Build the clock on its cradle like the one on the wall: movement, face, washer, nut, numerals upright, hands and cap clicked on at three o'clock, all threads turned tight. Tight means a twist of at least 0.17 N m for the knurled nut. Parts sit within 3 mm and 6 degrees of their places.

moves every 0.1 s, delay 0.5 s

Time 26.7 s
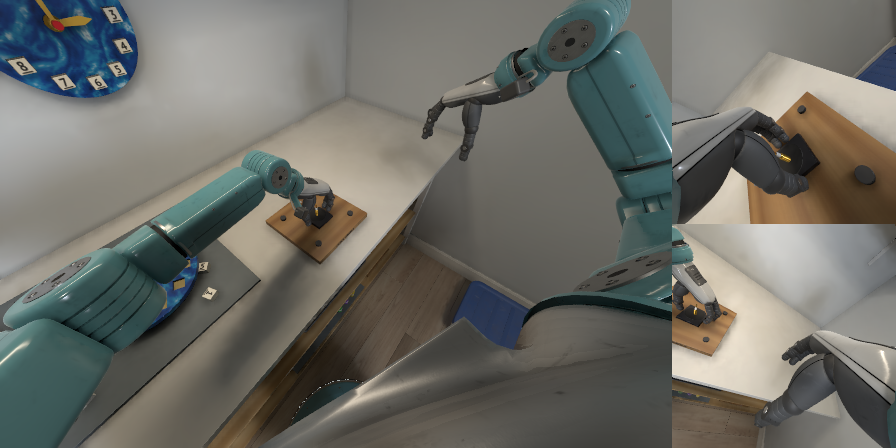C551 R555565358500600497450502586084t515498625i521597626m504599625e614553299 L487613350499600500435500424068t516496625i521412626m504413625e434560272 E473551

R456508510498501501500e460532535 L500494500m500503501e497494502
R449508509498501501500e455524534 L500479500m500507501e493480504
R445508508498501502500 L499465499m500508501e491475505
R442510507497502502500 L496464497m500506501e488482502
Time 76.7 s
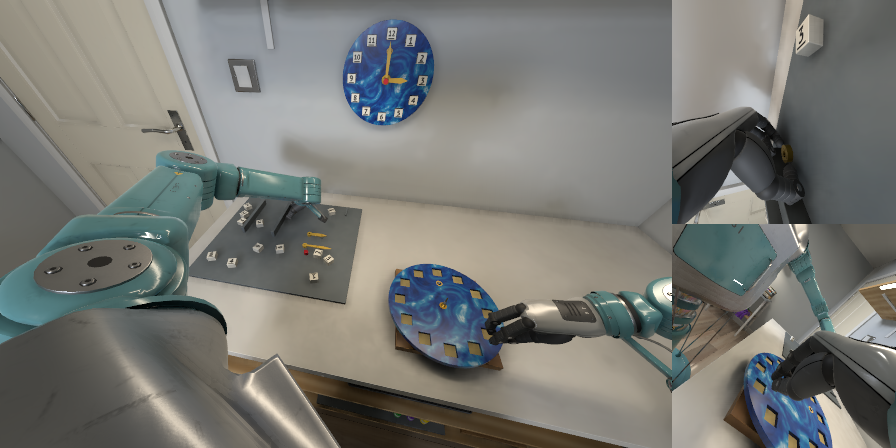C541 R573604292460591508411459518000t515541624i522551626m504550625e600565220 L460622409440579511483501402020t516481606i517435608m507457574e431551341 E547541

hold
Li500505500
hold
Li500505500
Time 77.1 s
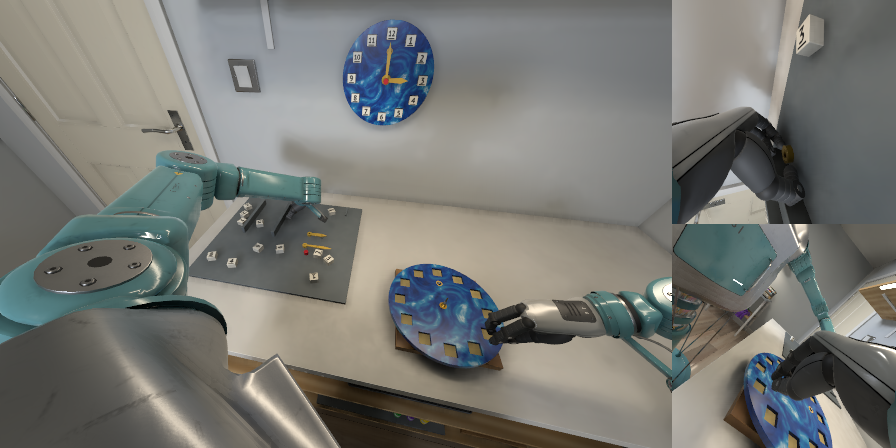C541 R573604292460591508411459518000t515541624i522551626m504550625e600565220 L460622409440579511483501401018t516481606i518439608m507457574e431551341 E547541

Li500504500
Lt500499500i500501500
Lt500496500i500501499m500500498
Lt500495499i500502498m500500497
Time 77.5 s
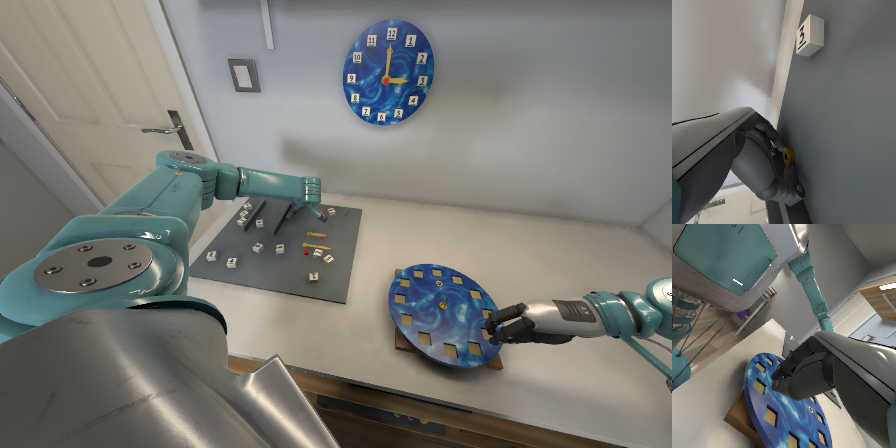C541 R573604292460591508411459518000t515541624i522551626m504550625e600565220 L460622409440579511483501401016t516481606i519444607m507457574e431551341 E547541

hold
Lt501497499i501504499m500500497
Lm500500497
Lm500500497
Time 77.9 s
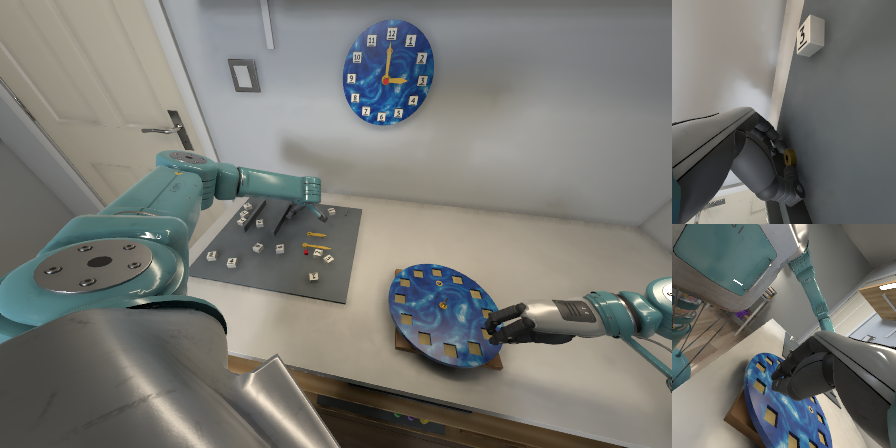C541 R573604292460591508411459518000t515541624i522551626m504550625e600565220 L460622409440579511483501401014t516481606i519446607m507457574e431551341 E547541

Lm500500497
hold
L503501499m500500497
L505500499
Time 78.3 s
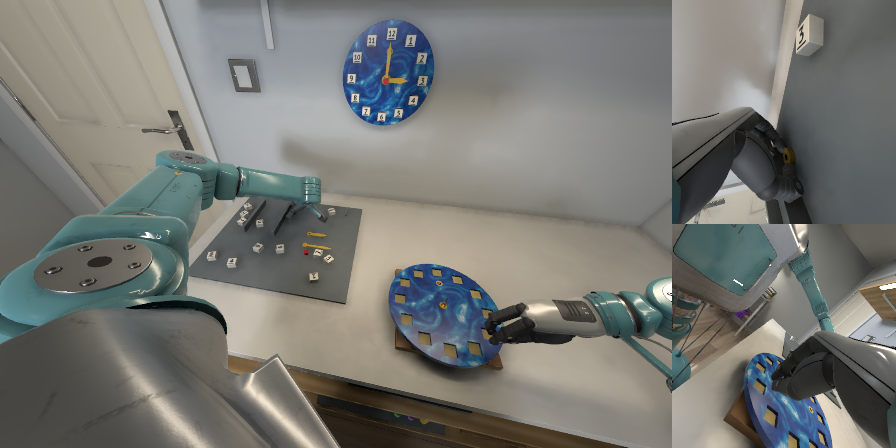C541 R573604292460591508411459518000t515541624i522551626m504550625e600565220 L460622409440579511483501401012t516478606i519445607m507456571e431551341 E547541

L508500499m500500497
L509501498
L509501498
L508501498m500499498
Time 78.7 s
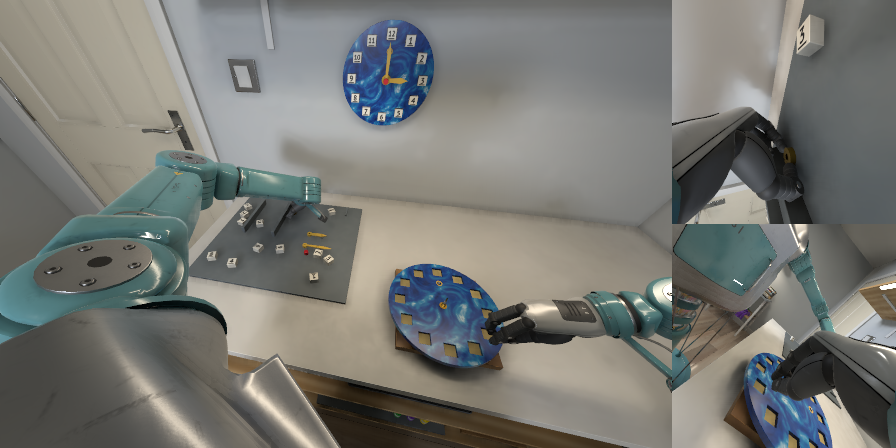C541 R573604292460591508411459518000t515541624i522551626m504550625e600565220 L460621409439579511483501401012t517477607i519445608m507456567e431551341 E547541

L507501499
L506501499
hold
hold
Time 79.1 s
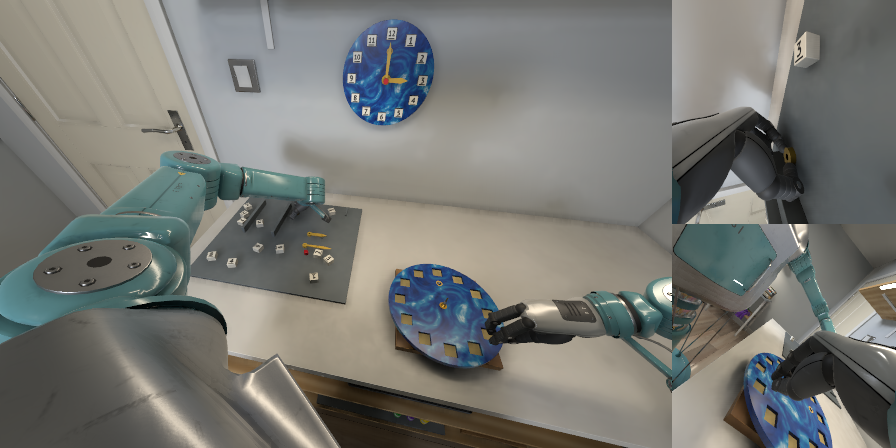C541 R573604292460591508411459518000t515541624i522551626m504550625e600565220 L463621408440579511483500401012t517477607i519445608m507456564e433552342 E547541

hold
hold
hold
Lt500499500i500503499
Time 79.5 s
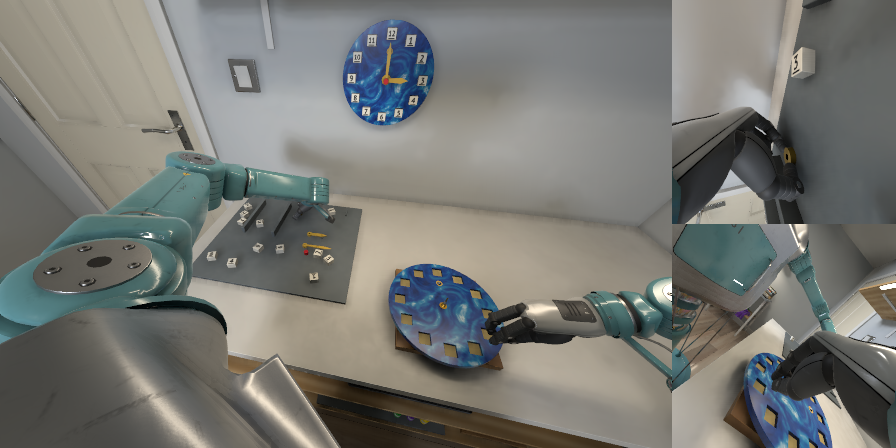C541 R573604292460591508411459518000t515541624i522551626m504550625e600565220 L465621408440579511483500401012t517477607i519445608m507455563e434552342 E547541

L500501500500501500500t499500500i500501500
Lt500501500i500499500
Lt500502500i500498500
Lt500503500i500497500
L499500500t500503500i500496500
L499493500t498509503i498486500m500501504
L500482500499500497500t498509506i497477499m500502507
Rt500502499 L500467500498498489500t499506504i498484499m500501509
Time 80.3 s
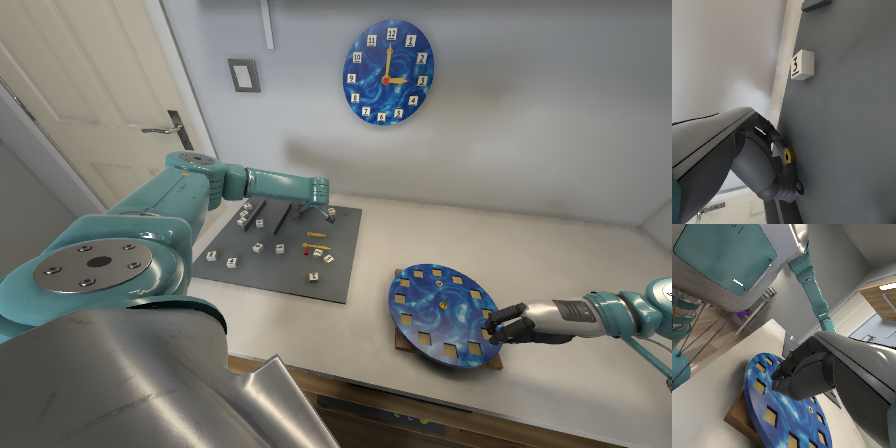C541 R573604292460591508411459518000t515541624i522551626m504550625e600565220 L466621408440579511482501402014t517479607i519444608m507455563e434552342 E547541

L499459499497496480500t500500499i499493499
L498469498496495472500t501496496m500499505
L498487497495495468500t501495495
L499509497496495470500t501495497
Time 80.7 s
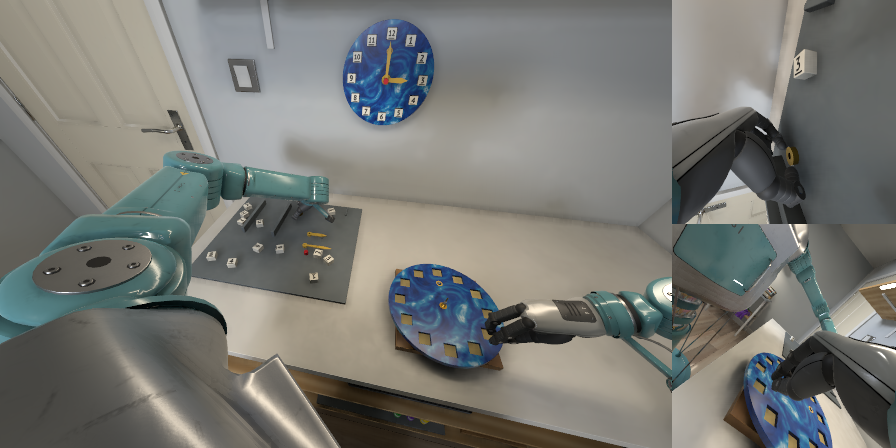C541 R573604292460591508411459518000t515541624i522551626m504550625e600565219 L465618408441580511482500402027t515486610i518432608m507457566e432551341 E547541

L500523498497495475500
Rt501503499 L499523499498497484500
Rt501504499i499497499 L499515499500499492500
hold
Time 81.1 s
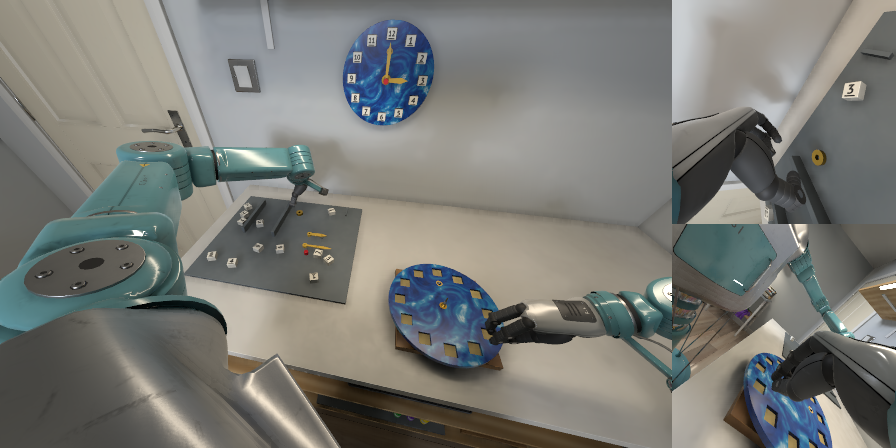C541 R573604292460591508411459518000t515541624i521551625m504550625e600565220 L466607407474597503488500401030t516485608i517424607m507456573e419544336 E547541

L500502500
hold
Rt501503499i500497499
hold
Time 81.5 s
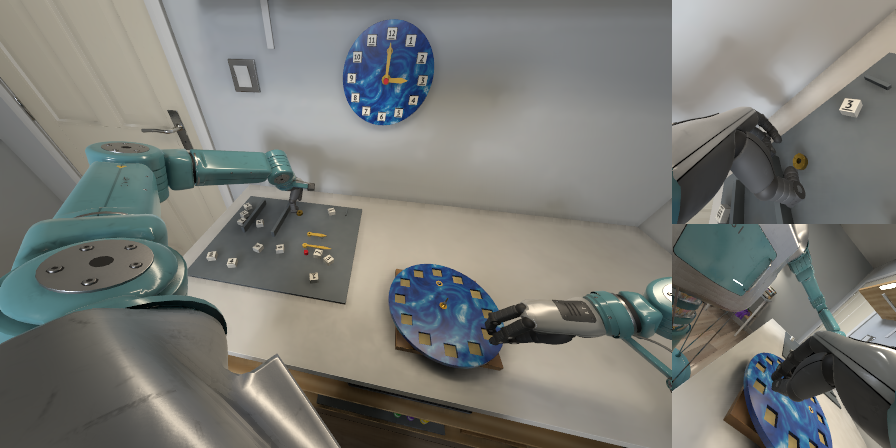C541 R573604292460591508411459518000t515541624i521551625m504550625e600565219 L467615406500600500493500400027t516482606i517424607m507456574e414544333 E547541

hold
L500505500t500495500i500504501
L499511500
L499515500i500505500
L500515500i501505500
L500512500i501505500
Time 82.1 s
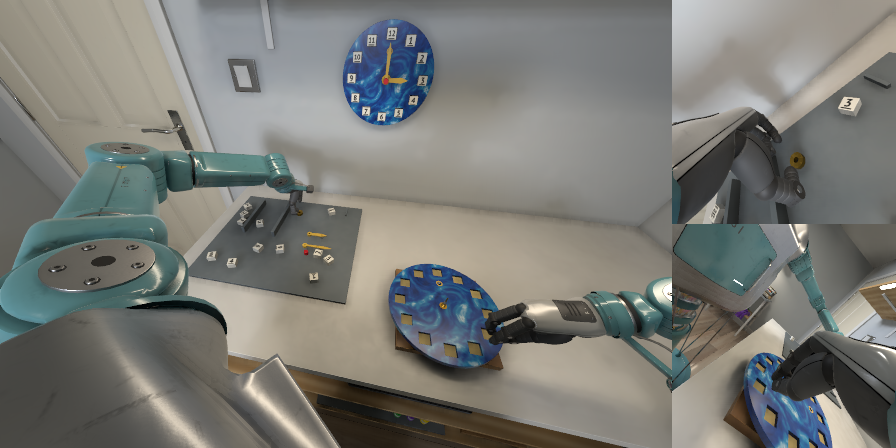C541 R573604292460591508411459518000t515541624i521551626m504550625e600565219 L467615406500600500493500400027t516482606i517424607m507456574e414544333 E547541

L500509500t501501500i501505500
Lt500504500i500505500
Li500505500
Li500505500
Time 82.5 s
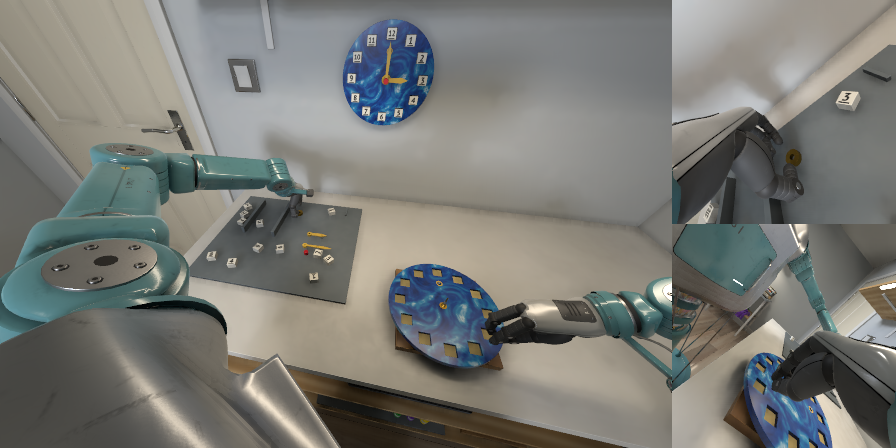C541 R573604292460591508411459518000t515541624i521551626m504550625e600565219 L467621406500600500493500400019t516477607i517430608m507456574e416545334 E547541

Li501505500
Li501504500
Rt500502499 Li501504500
L500496499i500504501
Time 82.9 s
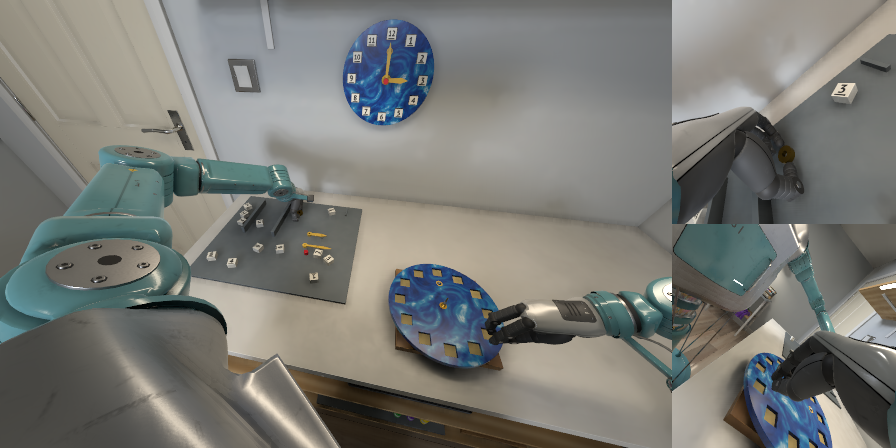C541 R573604292460591508411459518000t515541624i521551626m504550625e600565220 L467623406500600500493500400018t517479606i518435607m507456574e416546334 E547541

L501488498i500504501
Ri500498499 L507472494i500505500
Rt501503499 L515461487500501500500i501505500
L527460475499502500500t500499500i500501499
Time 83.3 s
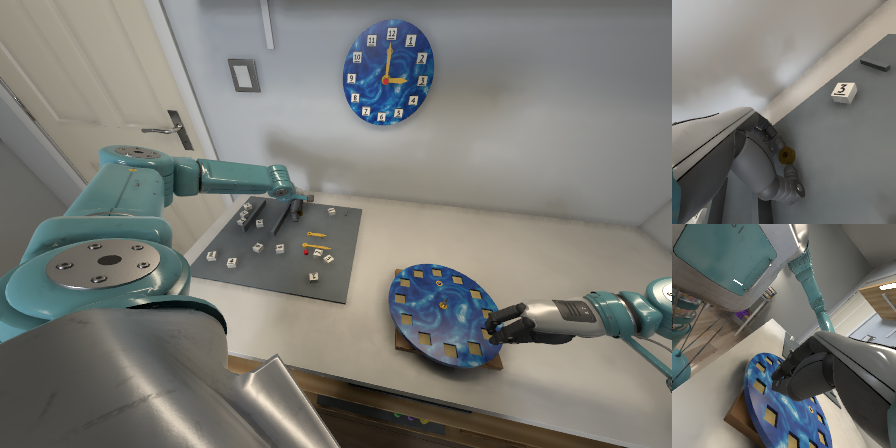C541 R573604292460591508411459518000t515541624i521551626m504550625e600565220 L467623406500600500493500400017t516480606i519440607m507456574e416546334 E547541

L538466463499503500500t500496499i500502498m499500499
L544479457500503500500t500498500i500502500m499500500
L546492454500503500500t501495500e514501510
L548499453499503500500t501496501i500502501m500500501
